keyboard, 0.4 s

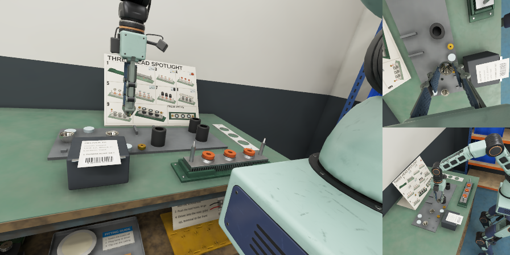R -164 139 544, 0 100 1, 43 1 -90, 38. Base. Camera 291, 5 33 94, 99 -15 0

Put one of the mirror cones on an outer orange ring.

> d110 s2 x6
